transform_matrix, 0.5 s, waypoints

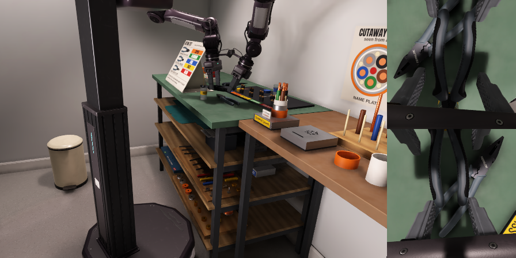R 489 -75 923, -17 39 -91, 92 40 0, 44. L 453 5 926, 5 -13 -99, -92 -40 0, 70. Base. Camera -451 -950 1187, 59 73 -35, 78 -62 2
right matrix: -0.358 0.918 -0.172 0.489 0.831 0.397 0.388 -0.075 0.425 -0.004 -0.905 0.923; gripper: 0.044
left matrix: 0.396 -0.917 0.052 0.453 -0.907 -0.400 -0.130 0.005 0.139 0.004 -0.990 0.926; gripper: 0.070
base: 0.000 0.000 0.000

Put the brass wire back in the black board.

right matrix: -0.358 0.918 -0.171 0.489 0.832 0.397 0.388 -0.075 0.424 -0.003 -0.906 0.923; gripper: 0.038
left matrix: 0.325 -0.915 0.238 0.441 -0.737 -0.402 -0.544 0.031 0.593 0.002 -0.805 1.000
